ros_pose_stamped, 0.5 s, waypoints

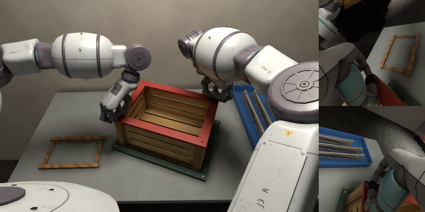R 832 -154 187, 0 1 -100, -29 -96 -1, 10, tips 24 36 133, 26 77 135, 9 56 78. L 613 175 184, 0 -1 -100, 93 -37 0, 11, tips 25 -36 133, 26 -78 135, 9 -56 79. Base. Camera 191 -175 764, 65 28 -71, 36 -93 -3
right_pose: {position: {x: 0.8325, y: -0.1536, z: 0.1869}, orientation: {x: -0.989, y: 0.147, z: 0.002, w: 0.003}}
right_gripper: {position: 0.0101}
right_thumb: {thumb_x: 0.0241, thumb_y: 0.0360, thumb_z: 0.1326}
right_index: {index_x: 0.0263, index_y: 0.0775, index_z: 0.1350}
right_middle: {middle_x: 0.0090, middle_y: 0.0555, middle_z: 0.0782}
left_pose: {position: {x: 0.6130, y: 0.1750, z: 0.1839}, orientation: {x: 0.829, y: 0.559, z: -0.002, w: 0.004}}
left_gripper: {position: 0.0106}
left_thumb: {thumb_x: 0.0246, thumb_y: -0.0358, thumb_z: 0.1329}
left_index: {index_x: 0.0263, index_y: -0.0775, index_z: 0.1350}
left_middle: {middle_x: 0.0088, middle_y: -0.0560, middle_z: 0.0788}
base: {forward: 0.0000, left: 0.0000, turn_left: 0.000}

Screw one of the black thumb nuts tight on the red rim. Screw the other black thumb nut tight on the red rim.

right_pose: {position: {x: 0.8329, y: -0.1547, z: 0.1885}, orientation: {x: -0.996, y: 0.086, z: 0.002, w: 0.002}}
right_gripper: {position: 0.0133}
right_thumb: {thumb_x: 0.0239, thumb_y: 0.0334, thumb_z: 0.1325}
right_index: {index_x: 0.0259, index_y: 0.0803, index_z: 0.1350}
right_middle: {middle_x: 0.0090, middle_y: 0.0555, middle_z: 0.0781}
left_pose: {position: {x: 0.6131, y: 0.1743, z: 0.1872}, orientation: {x: 0.793, y: 0.609, z: -0.001, w: 0.002}}
left_gripper: {position: 0.0140}
left_thumb: {thumb_x: 0.0245, thumb_y: -0.0328, thumb_z: 0.1330}
left_index: {index_x: 0.0261, index_y: -0.0801, index_z: 0.1351}
left_middle: {middle_x: 0.0088, middle_y: -0.0561, middle_z: 0.0788}
